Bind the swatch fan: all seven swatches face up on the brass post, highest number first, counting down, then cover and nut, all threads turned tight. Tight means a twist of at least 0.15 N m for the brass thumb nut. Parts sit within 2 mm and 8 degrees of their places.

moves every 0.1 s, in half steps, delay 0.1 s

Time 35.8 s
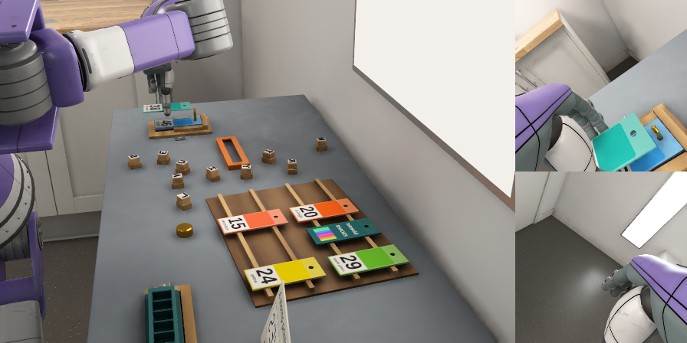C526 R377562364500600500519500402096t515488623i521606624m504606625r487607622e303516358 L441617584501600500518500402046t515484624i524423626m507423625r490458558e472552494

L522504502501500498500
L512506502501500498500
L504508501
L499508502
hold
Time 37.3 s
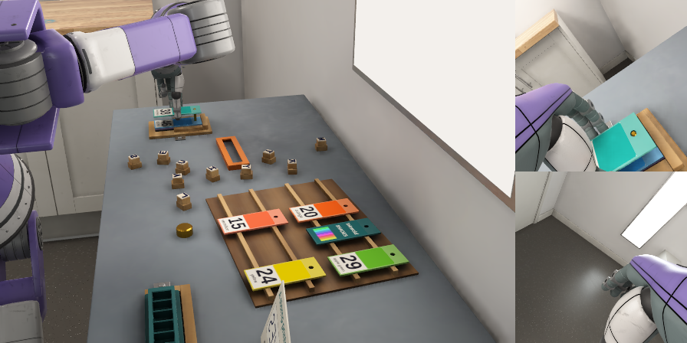C526 R377562364500600500519500402096t515488623i521606624m504606625r487607622e303516358 L445619585502600501518500402046t516484624i524423626m507423625r490458558e472554493

L502520499
L502524499499502502500
L500520500
hold
L500504500
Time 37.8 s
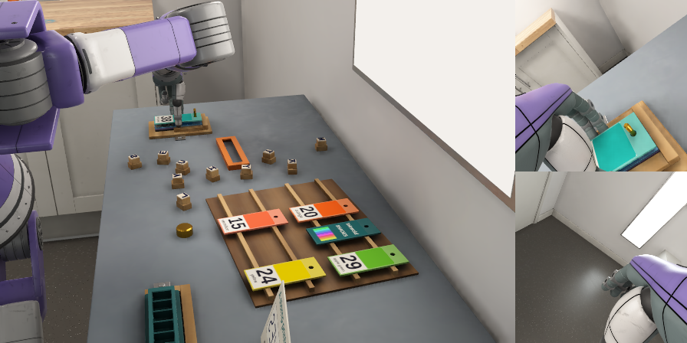C526 R377562364500600500519500402096t515488623i521606624m504606625r487607622e303516358 L445624585500600500517500402046t516484624i524423626m507423625r490458558e472555494

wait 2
Lt500496500i500502500m500502500
L500498500t500501500i500501500m500501500
Li500499500m500499500
L502494501t500501500i500498500m500498500
L502484501t500502500i500497500m500497500
L504472495t500503500i500497500m500497500
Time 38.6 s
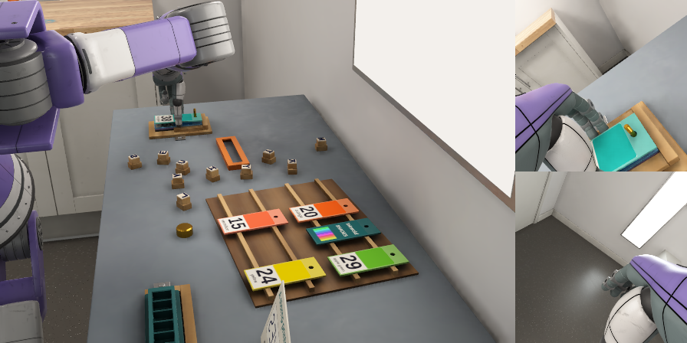C526 R377562364500600500519500402096t515488623i521606624m504606625r487607622e303516358 L445622585501600500517500402050t515487624i524421626m507421625r490458558e472555493

L514464475t500506500i500493500m500493500r500501503
L526464454r500501505
L541476433499498502500t500503500r500501506
L551490419r500501505
L554500412500498500500
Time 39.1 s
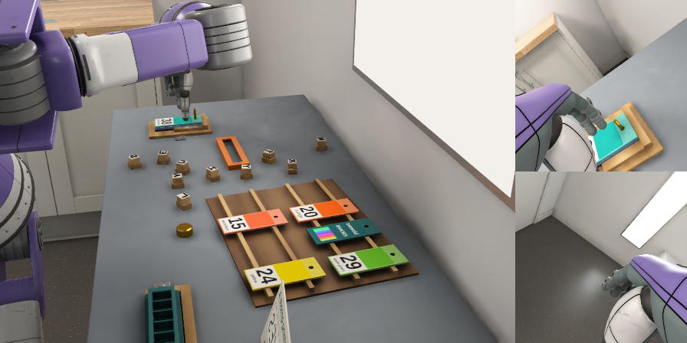C526 R377562364500600500518500402096t515488623i521606624m504606625r487607622e303516358 L454615571500600501518501402063t515492624i524414626m507414625r490459564e483555478

L554502410
L554502412498498499500
L553502414498496501500
L556502410e518534393
L554500412498498499500e509536394
